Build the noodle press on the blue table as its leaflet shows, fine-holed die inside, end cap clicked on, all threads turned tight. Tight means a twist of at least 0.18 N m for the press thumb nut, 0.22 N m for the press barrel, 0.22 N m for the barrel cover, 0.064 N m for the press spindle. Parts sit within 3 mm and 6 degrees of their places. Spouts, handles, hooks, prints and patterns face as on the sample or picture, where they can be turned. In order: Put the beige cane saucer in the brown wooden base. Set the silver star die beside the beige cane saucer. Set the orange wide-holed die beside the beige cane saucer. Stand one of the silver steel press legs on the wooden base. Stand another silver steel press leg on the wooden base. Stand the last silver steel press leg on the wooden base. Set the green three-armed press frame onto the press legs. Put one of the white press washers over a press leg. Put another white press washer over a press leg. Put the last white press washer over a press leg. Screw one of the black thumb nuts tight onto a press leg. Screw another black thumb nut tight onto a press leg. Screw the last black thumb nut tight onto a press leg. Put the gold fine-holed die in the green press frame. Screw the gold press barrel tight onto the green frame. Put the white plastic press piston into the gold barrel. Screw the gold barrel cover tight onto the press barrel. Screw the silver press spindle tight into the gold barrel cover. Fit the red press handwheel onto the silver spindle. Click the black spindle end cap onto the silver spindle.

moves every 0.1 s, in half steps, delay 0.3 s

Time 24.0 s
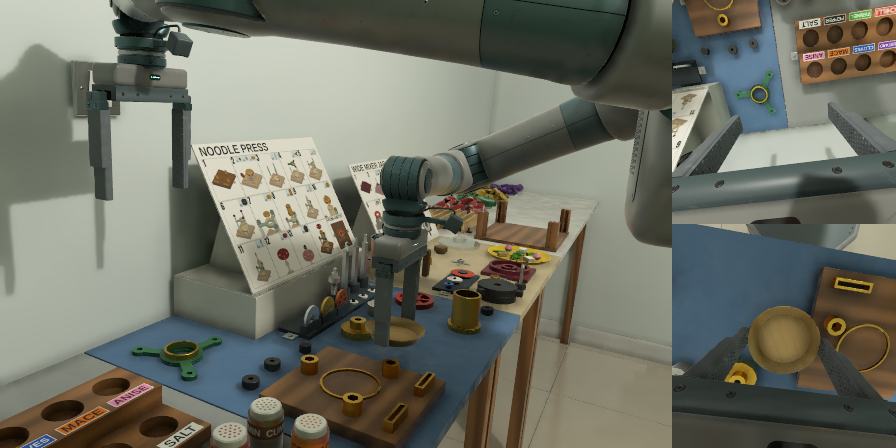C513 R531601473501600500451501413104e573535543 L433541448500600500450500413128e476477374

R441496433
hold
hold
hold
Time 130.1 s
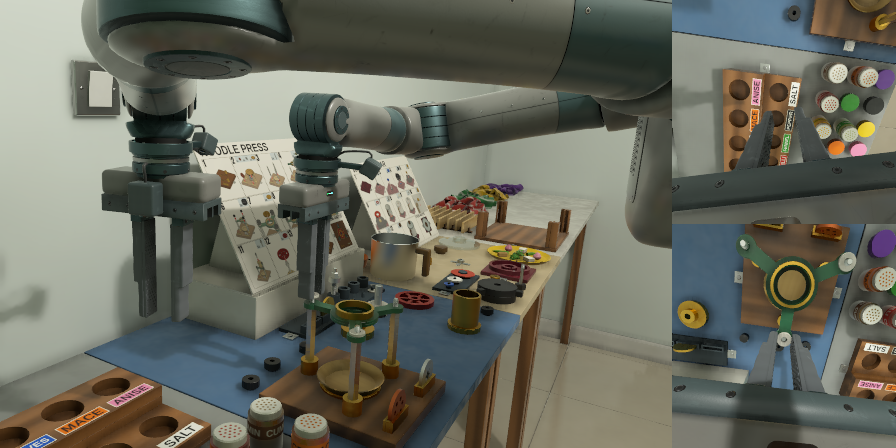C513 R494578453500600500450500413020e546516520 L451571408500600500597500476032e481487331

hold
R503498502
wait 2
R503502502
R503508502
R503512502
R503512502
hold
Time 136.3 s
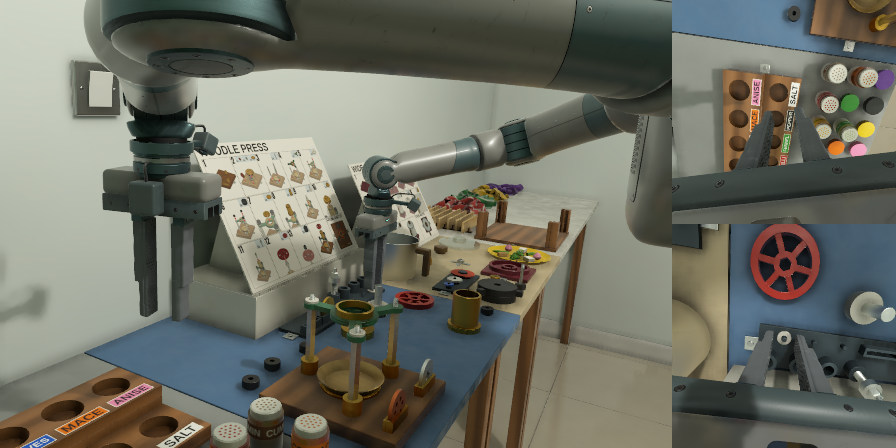C513 R528611559500600500450500413032e610522570 L451571409500600500597500476032e481487331

R501500498500500500468
hold
hold
hold
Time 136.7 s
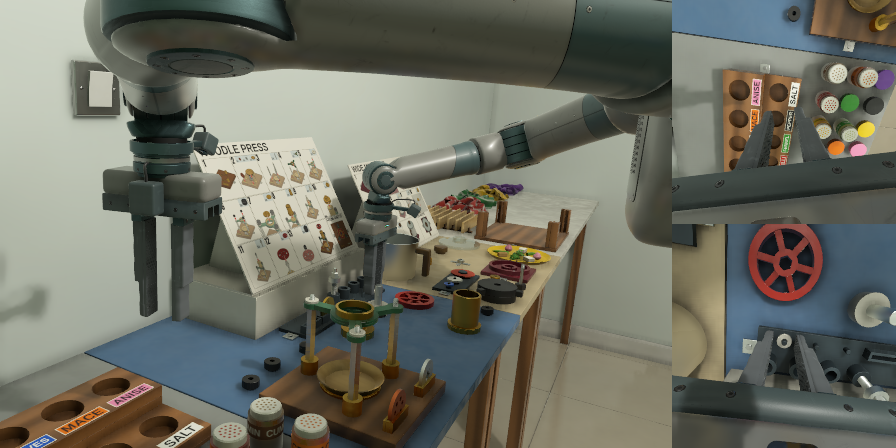C513 R528613559500600500450500413032e610524570 L451571409500600500597500476032e481487331

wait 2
R503484499e493488503
R501470498
R502444489
R501426474
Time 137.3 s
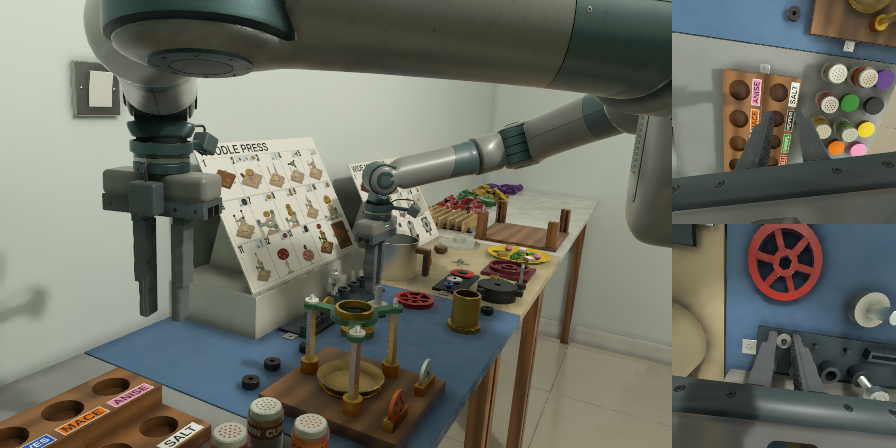C513 R528613559500600500450500413021e610524570 L451571409500600500597500476032e481487331

R501414442
R501416413
R500420389
R500426376
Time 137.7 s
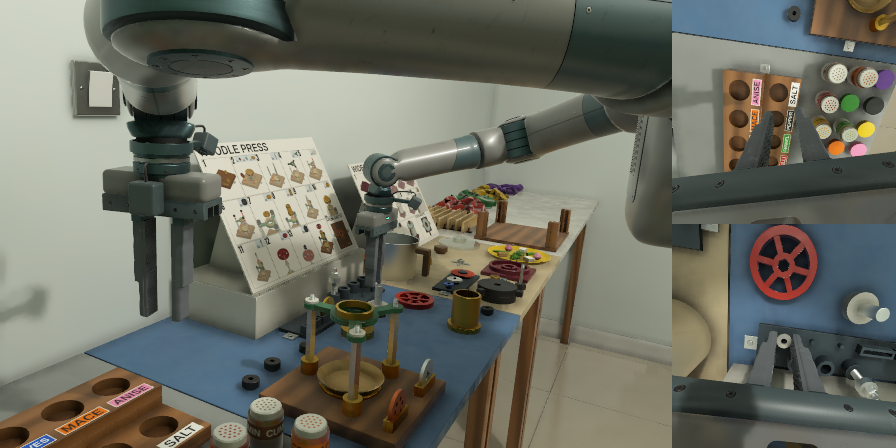C513 R528609559500600500450500413021e610520571 L451571409500600500597500476032e481487331

R498432368e449488487
R499440364e437488482
R501450360
R501458356
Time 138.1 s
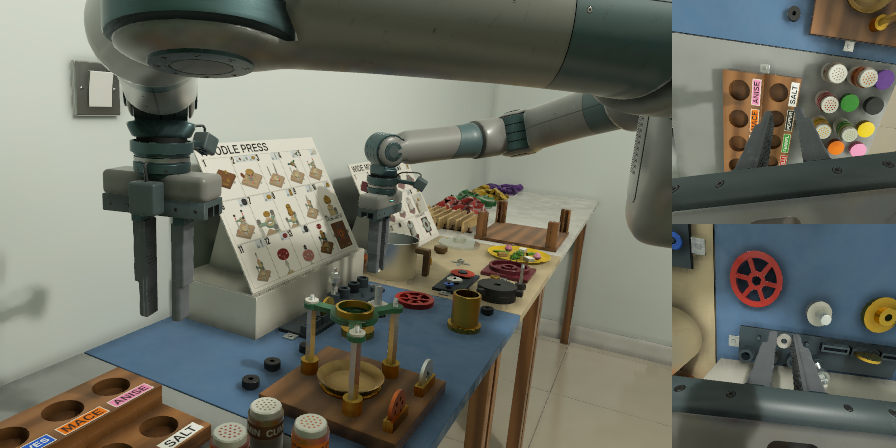C513 R527595544499600500450500413021e608517571 L451571409500600500597500476032e481487331

R502464354
R501466353
R499468352
R499468352
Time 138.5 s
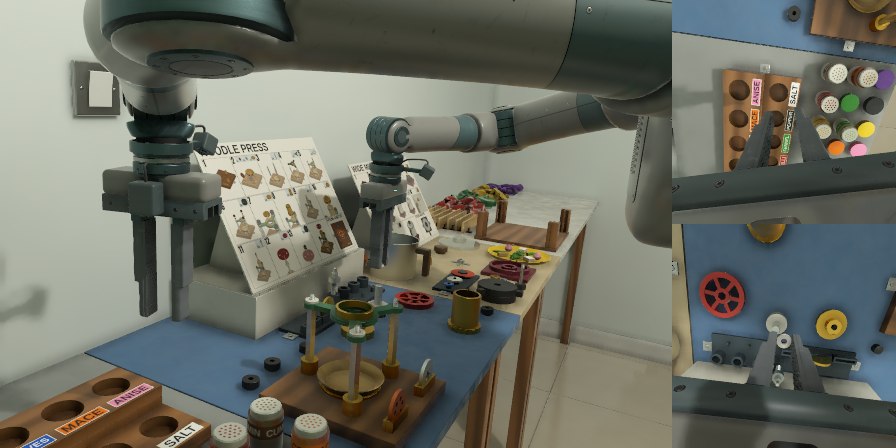C513 R527587523500600500450500413021e599516568 L451571409500600500597500476032e481487331

R501470353e400506434
R501470353
R501470353
R501470353
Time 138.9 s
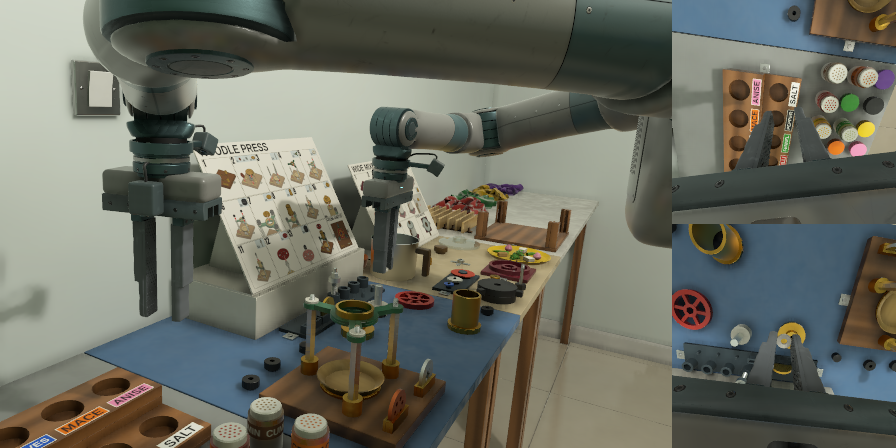C513 R527582500500600500450500413021e585518561 L451571409500600500597500476032e481487331

R500470357
R502472366
R501476392e425480425
R504482420e442464446
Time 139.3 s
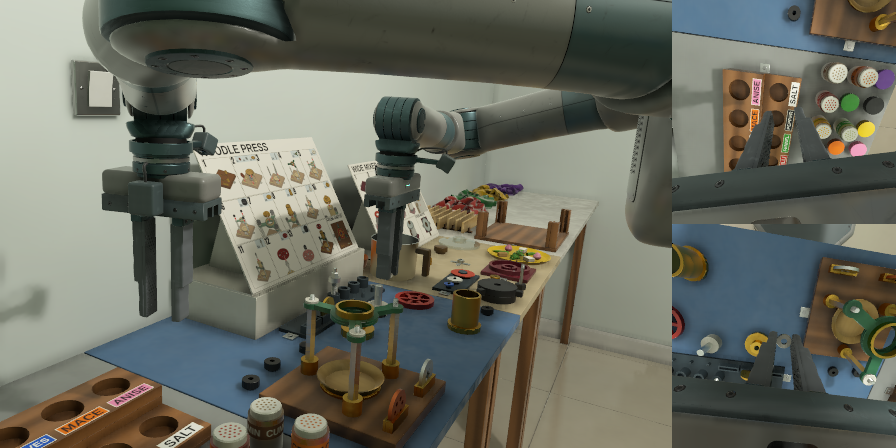C513 R526578480500600500450500413021e570518550 L451571408500600500597500476032e481487331

R503488453e465462474
hold
hold
hold
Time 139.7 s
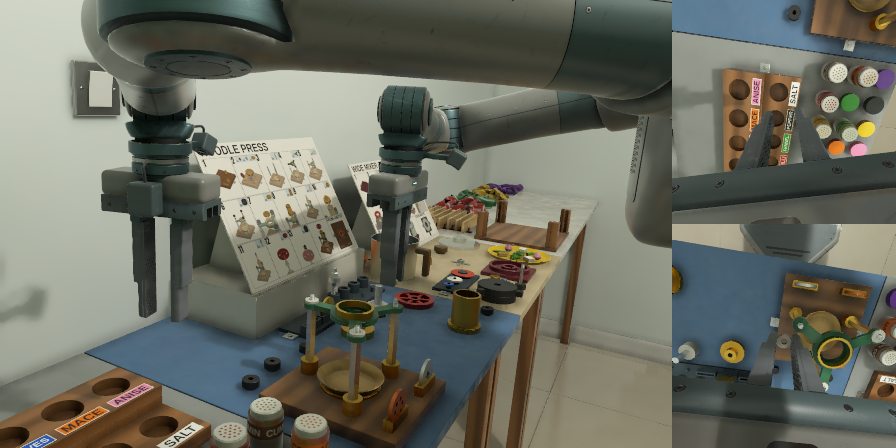C513 R526574459500600501450501413021e557516537 L451571408500600500597500476032e481487331

hold
hold
R506506492
R510512482
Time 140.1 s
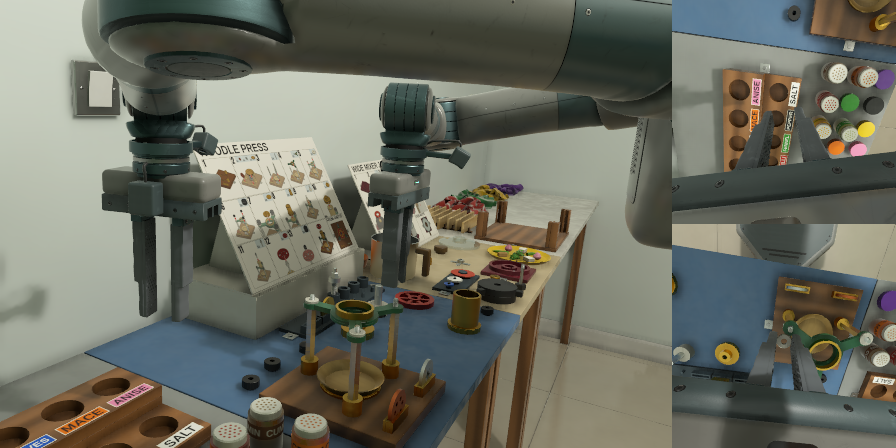C513 R526573456500600500450500413021e555513535 L451571409500600500597500476032e481487331

R512516479
R510516482
R508516488
R506516495
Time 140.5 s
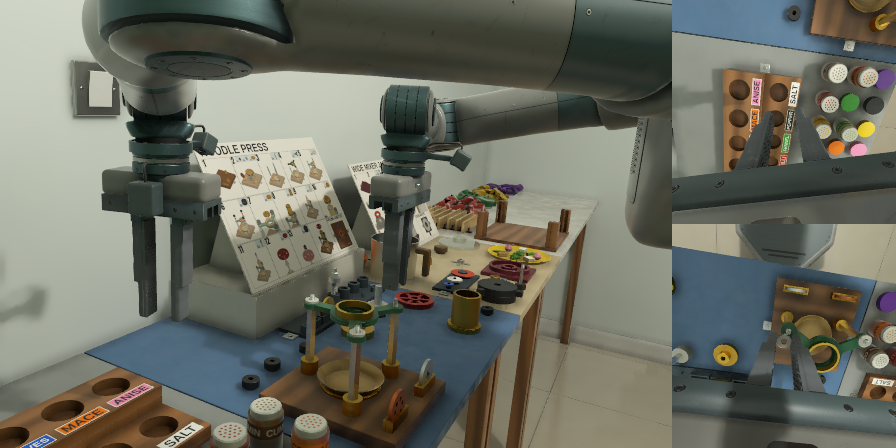C513 R527574455500600500450500413021e554514535 L451571408500600500597500476032e481487331

R506516499
R503514499
R502508501
hold
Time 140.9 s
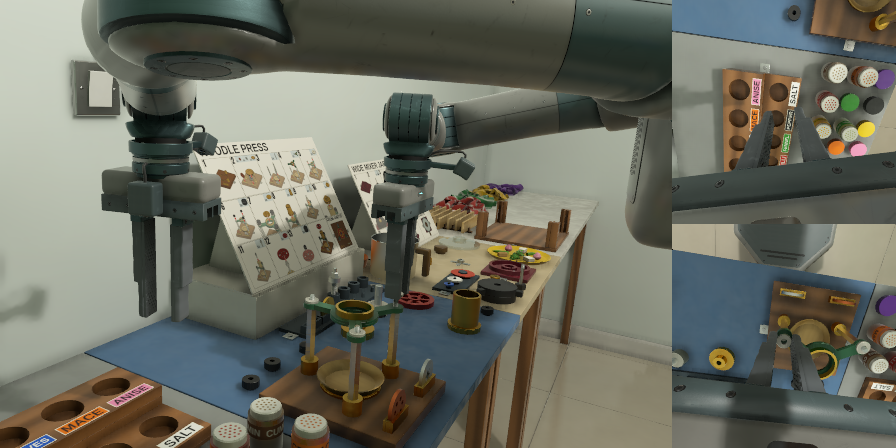C513 R527577453500600500450500413021e554516533 L451571408500600500597500476032e481487331

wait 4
R503500502
hold
hold
R504502501
R504506501
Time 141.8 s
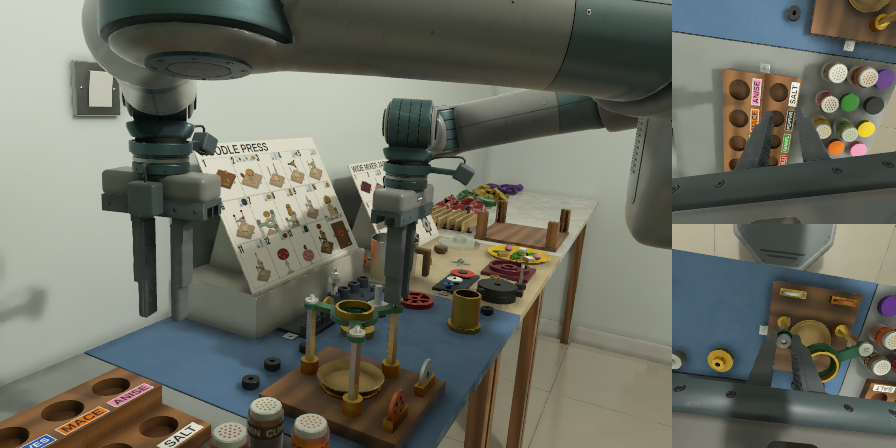C513 R527578453500600500450500413021e554517533 L451571408500600500597500476032e481487331

R504510501
R502512501
R502510501
hold
hold
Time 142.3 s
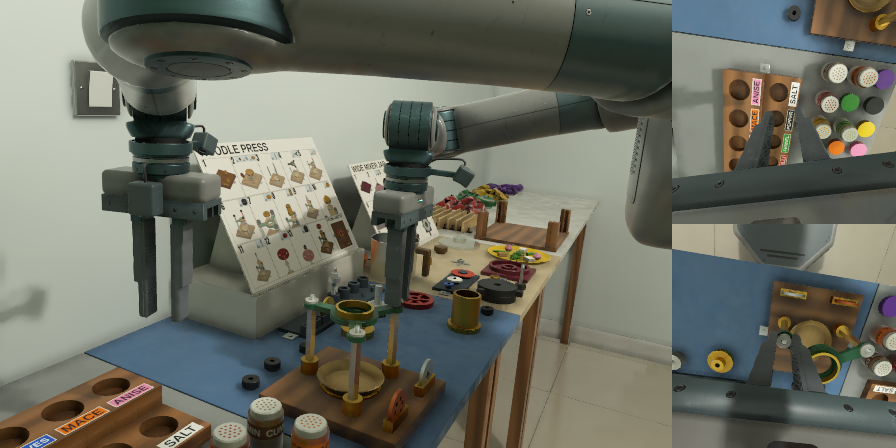C513 R527579453500600500450500413021e554518533 L451571408500600500597500476032e481487331

hold
hold
R503498499500500500511
hold
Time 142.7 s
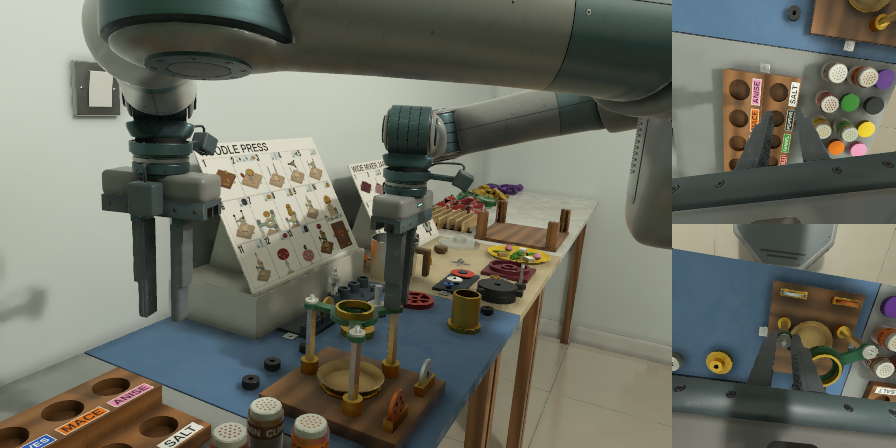C513 R527581453500600500450500413021e555519533 L451571408500600500597500476032e481487331

hold
hold
hold
R503498502
hold
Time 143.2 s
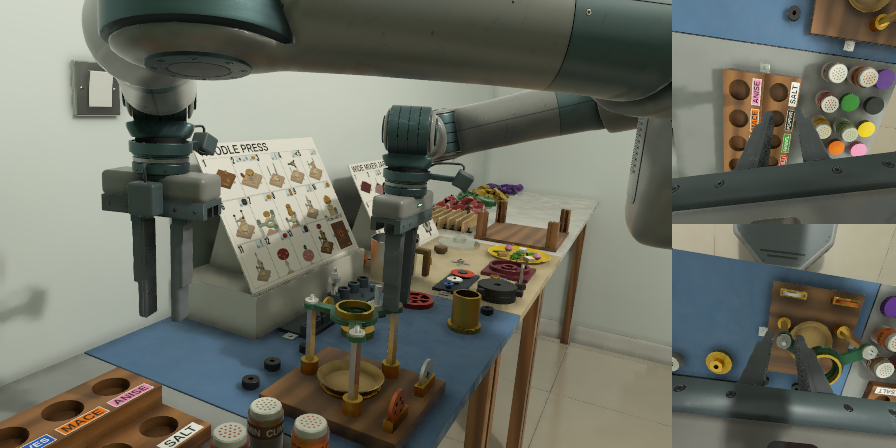C513 R527581453500600500450500413032e554519533 L451571408500600500597500476032e481487331

hold
R503482502 L507502507500494500510
R505466506500498500500 L512506515500488500500
R519458530500490500500 L520516531500478500500
R537460556500478500500 L527524545500468500500e489508538
R552470586500468500500 L536530558500460500500
R565480607500462500500 L538534565500456500500
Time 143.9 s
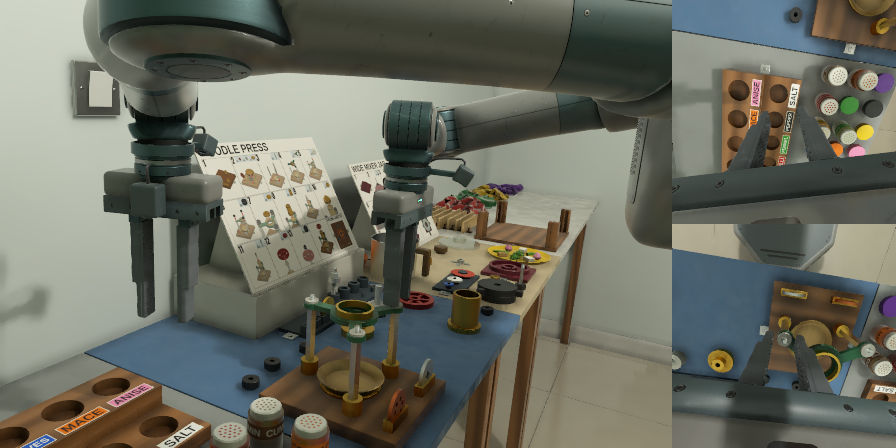C513 R528578453500600500451500413032e554518533 L451572409500600500598500479042e481487331

R571488616500458500500 L542536570502452501500
R573490620500458500500 L542538567502452501500
R574490618501456498500 L543538568502450501500
R574490618501456498500 L542540567500450500500
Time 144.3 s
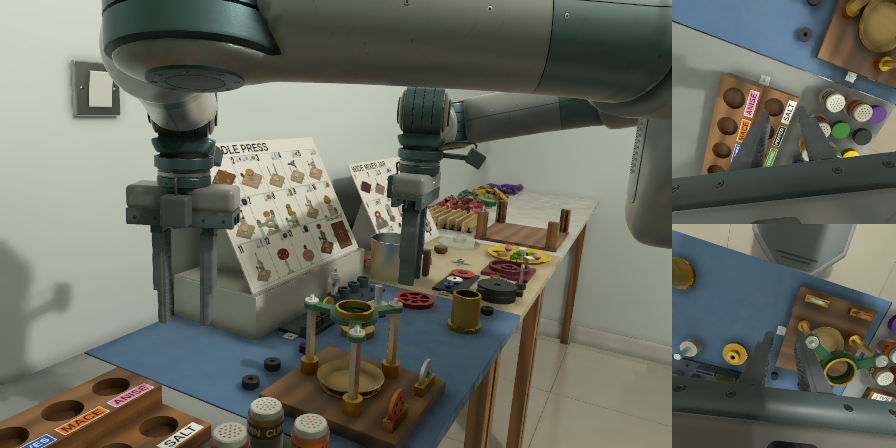C513 R535574466500600500465500406032e561514543 L456577418501600500600499500042e479489337

R573490620501456498500 L542542567500450500500
R573490620501458498500e638466582 L538544565500450500500
R571490616500458500500 L538550562500450500500
R566490605500462500500 L534554557502450501500
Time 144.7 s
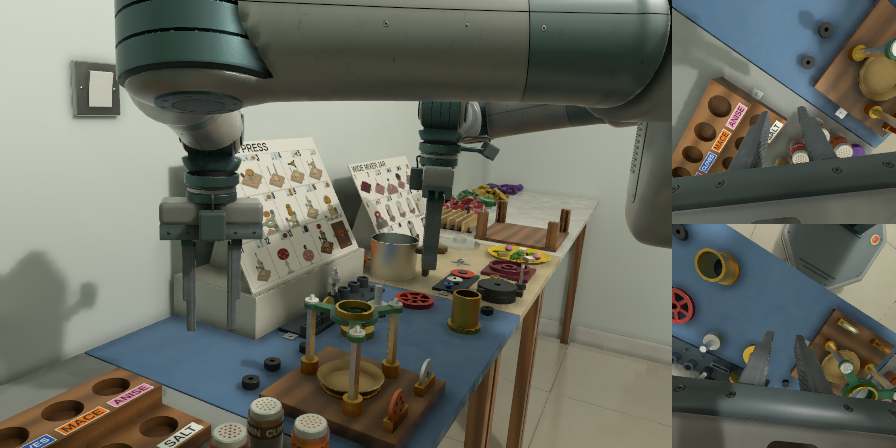C513 R546573484500600500488500401032e579510559 L462583428500600500597500526042e477493346

R554492585500468500500 L531562550502450501500e498536559
R539494560501476498500 L527564545502452501500e501540556
R522496535 L526566540500452500500
L522564535500456500500
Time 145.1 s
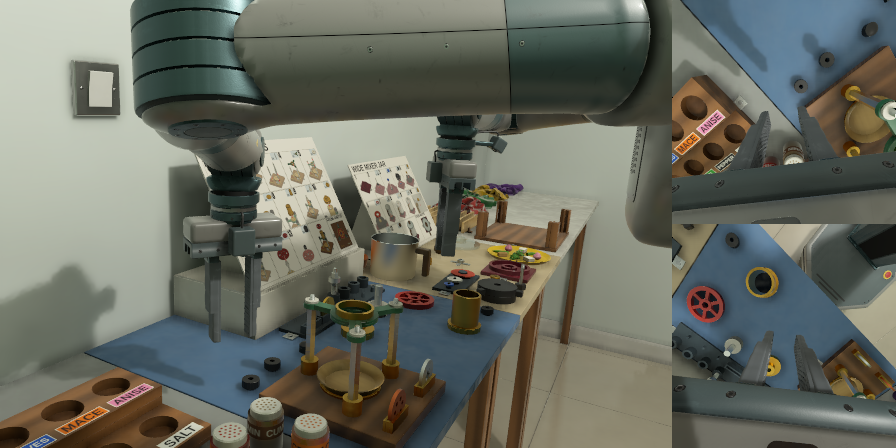C513 R556571502500600499510499400032e601505571 L467591438500600500586500551042e476498356

L519552530500464500500
L514538522502474501500
L509520511
hold
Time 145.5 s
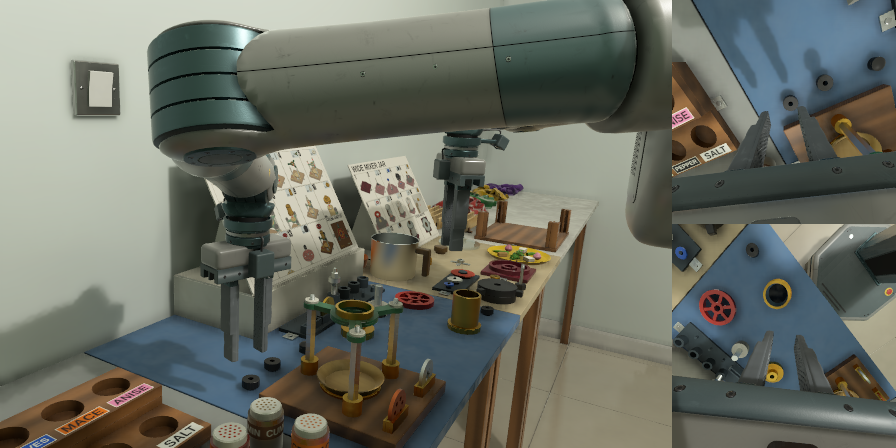C513 R560571508500600500518500402032e611504575 L471601444500600499571500571042e476504364

L503502499
hold
R501498498
hold
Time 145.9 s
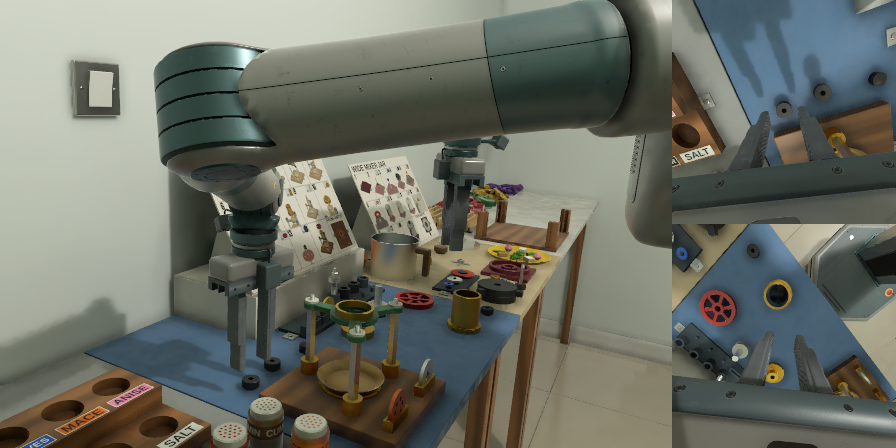C513 R560571508501600500518500402032e611503575 L472605447500600500565500576042e477508367

hold
hold
hold
R501498496
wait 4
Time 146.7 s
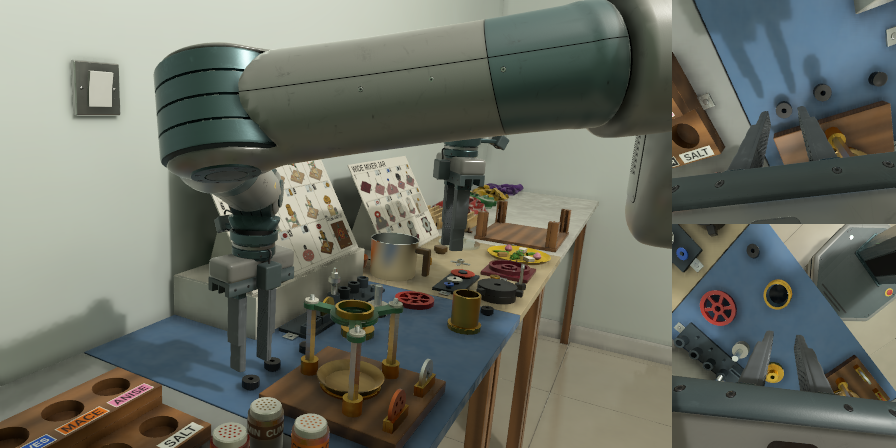C513 R560571508501600500518500402032e611503575 L472605447500600500565500576042e477508367

L503502499
L503508499
L503522499
L501534498
L501542498
L501544498
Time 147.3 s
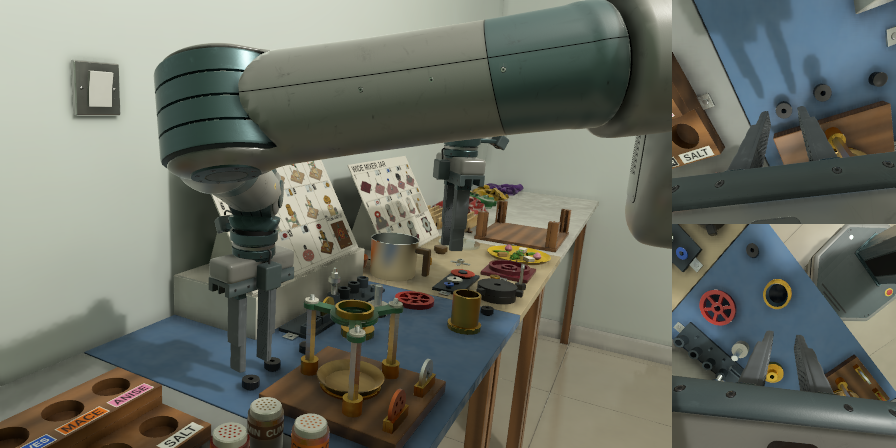C513 R560571508501600500518500402032e611503575 L472605447500600500565500576042e477508367

L501536498
L502526497
L502516497
hold
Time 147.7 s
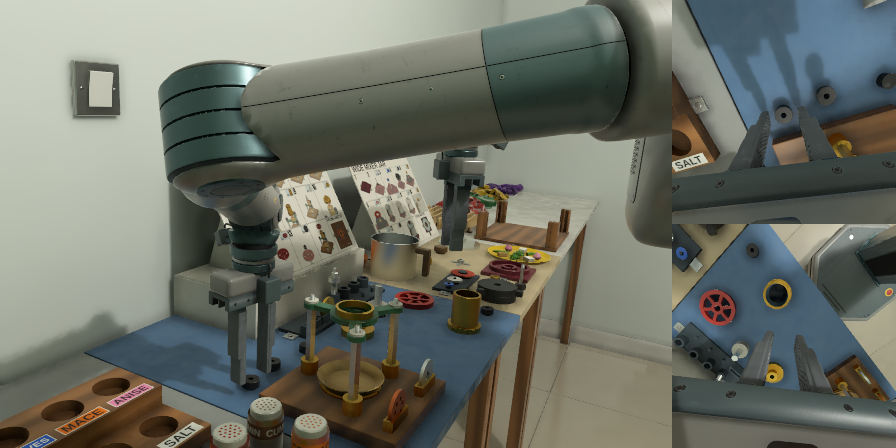C513 R560571508501600500518500402032e611503575 L472611447500600500565500576042e477512368

hold
L501498498500498500460
L501498498500498500460
L501498498500500500470
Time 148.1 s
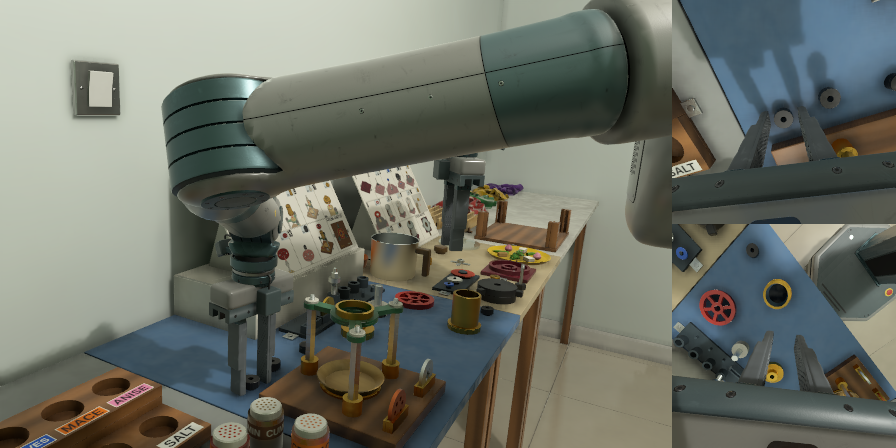C513 R560571508501600500518500402032e611503575 L473615446500600500565500576042e478514368

hold
hold
hold
hold
hold
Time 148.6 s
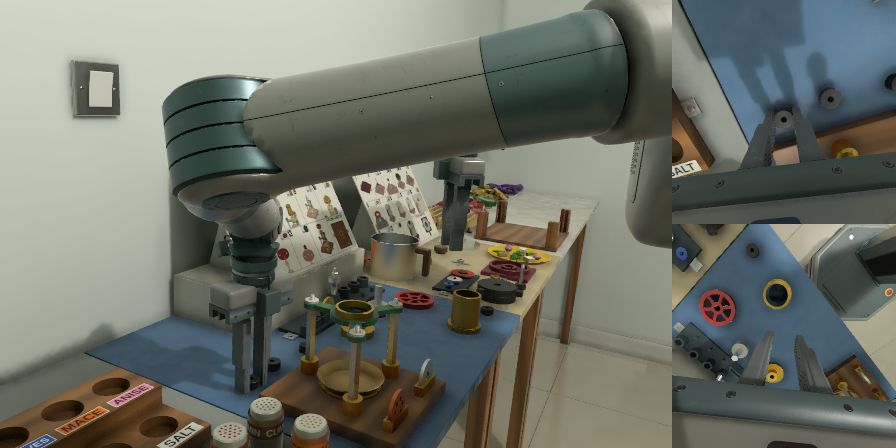C513 R560571508501600500518500402032e611503575 L473615446500600500564500576025e478514368

L501480498
L503458499500496500500
L512428501500486500500
L522406500500476500500e490448493
L532390503500464500500
L539382503500456500500
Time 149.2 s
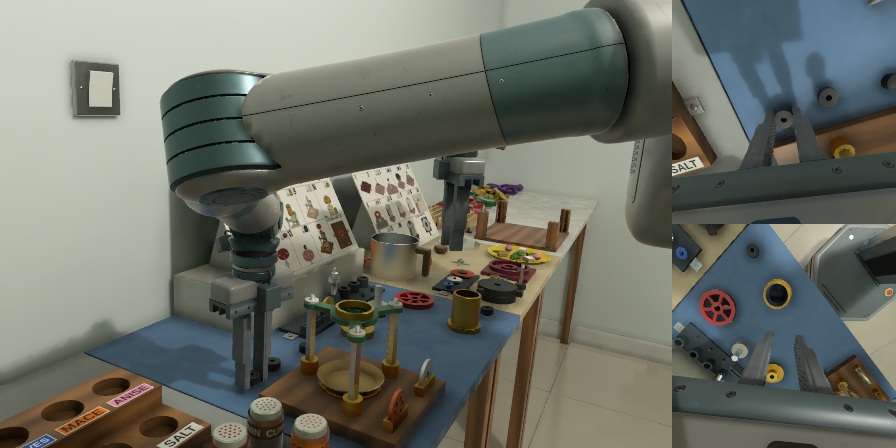C513 R560571508501600500518500402032e611503575 L473612447500600500564500577025e478513368

L541380504498452499500
L544380503499450497500
L545382504499450497500
L553390504498450499500
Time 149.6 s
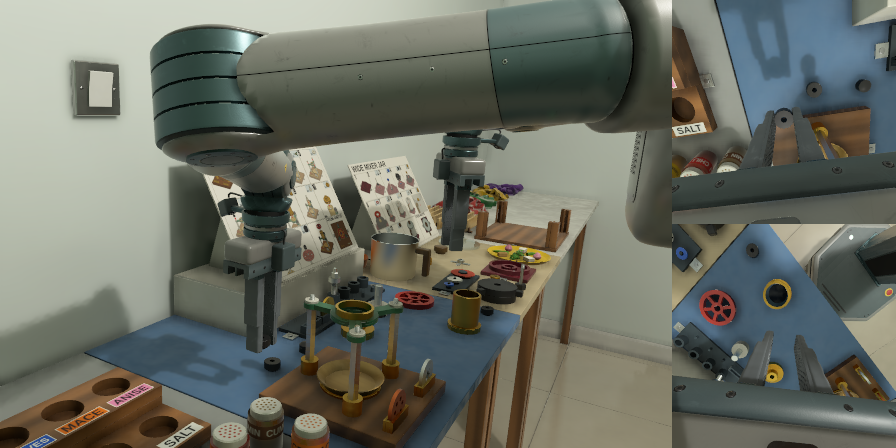C513 R560571508501600500518500402032e611503575 L476598447499600500551500586025e476504366

L569414506500450500500e498454518
L584442509500452500500
L584468509500460500500
L570484507498470499500
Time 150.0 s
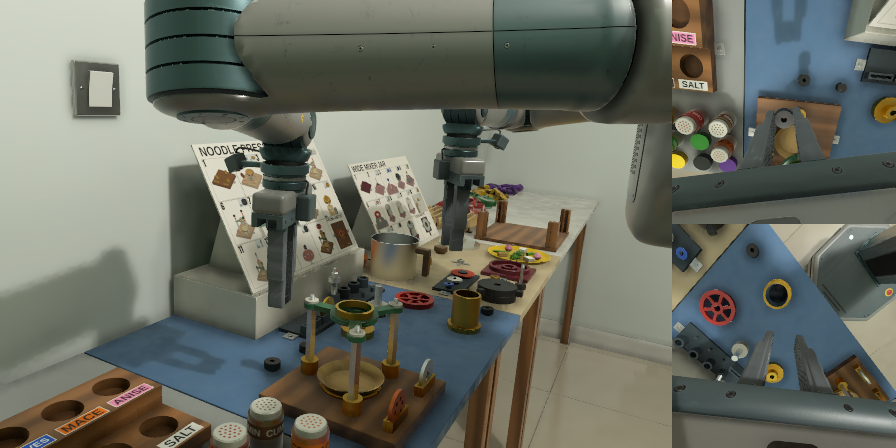C513 R560571508501600500518500402032e611503575 L483580448500600500527500596025e475496365

L544494503499482497500
L523498501
L510500500501496498500
hold
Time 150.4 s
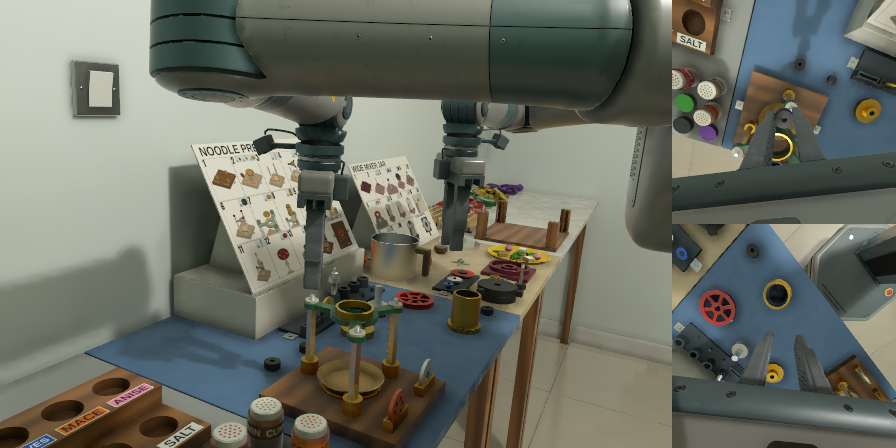C513 R560571508501600500518500402032e611504575 L496573450499600500503500600025e475491368

hold
hold
L494504505
L487512513
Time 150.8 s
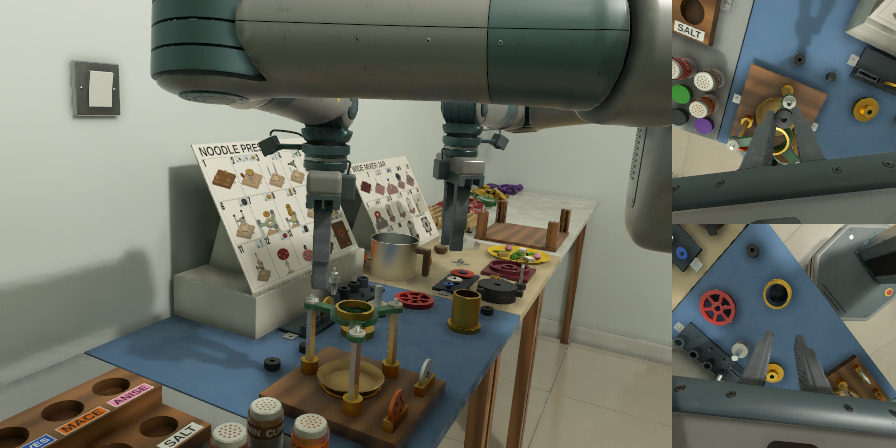C513 R560571508501600500518500402032e611504575 L497573450500600500500500600025e475492369

L483516515
L485516512
L491516506
L496516502
L500516500
